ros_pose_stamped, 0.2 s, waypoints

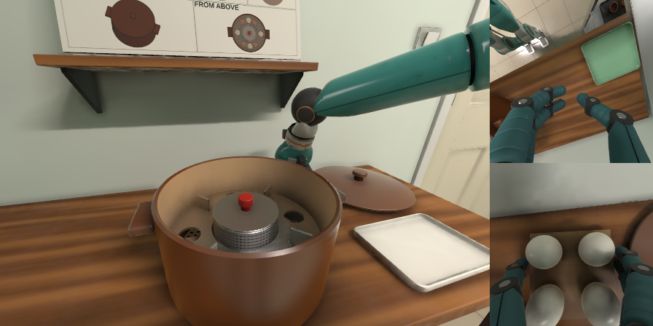R 640 -245 21, 41 -2 -91, -6 -100 0, 126, tips 0 -75 146, 12 73 147, -12 74 147. L 389 322 208, 0 -1 -100, 47 88 -1, 16, tips 0 17 146, 12 -16 147, -12 -16 146. Base. Head -14 22. Camera 198 -23 276, 90 -23 -37, -24 -97 0
right_pose: {position: {x: 0.6397, y: -0.2451, z: 0.0214}, orientation: {x: 0.978, y: -0.029, z: 0.208, w: 0.006}}
right_gripper: {position: 0.1261}
right_thumb: {thumb_x: 0.0000, thumb_y: -0.0749, thumb_z: 0.1457}
right_index: {index_x: 0.0115, index_y: 0.0730, index_z: 0.1468}
right_middle: {middle_x: -0.0115, middle_y: 0.0736, middle_z: 0.1467}
left_pose: {position: {x: 0.3893, y: 0.3223, z: 0.2078}, orientation: {x: 0.241, y: 0.970, z: -0.004, w: 0.002}}
left_gripper: {position: 0.0157}
left_thumb: {thumb_x: 0.0000, thumb_y: 0.0170, thumb_z: 0.1455}
left_index: {index_x: 0.0115, index_y: -0.0158, index_z: 0.1466}
left_middle: {middle_x: -0.0115, middle_y: -0.0158, middle_z: 0.1464}
base: {forward: 0.0000, left: 0.0000, turn_left: 0.000}
head: {pan: -0.246, tilt: 0.383}

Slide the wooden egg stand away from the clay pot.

right_pose: {position: {x: 0.6294, y: -0.2446, z: 0.0443}, orientation: {x: 0.979, y: -0.020, z: 0.203, w: 0.007}}
right_gripper: {position: 0.1092}
right_thumb: {thumb_x: 0.0000, thumb_y: -0.0629, thumb_z: 0.1457}
right_index: {index_x: 0.0115, index_y: 0.0610, index_z: 0.1468}
right_middle: {middle_x: -0.0115, middle_y: 0.0616, middle_z: 0.1467}
left_pose: {position: {x: 0.3893, y: 0.3224, z: 0.2078}, orientation: {x: 0.241, y: 0.971, z: -0.004, w: 0.002}}
left_thumb: {thumb_x: 0.0000, thumb_y: 0.0166, thumb_z: 0.1458}
left_index: {index_x: 0.0115, index_y: -0.0159, index_z: 0.1466}
left_middle: {middle_x: -0.0115, middle_y: -0.0154, middle_z: 0.1464}
base: {forward: 0.0000, left: -0.0001, turn_left: 0.000}
head: {pan: -0.244, tilt: 0.383}
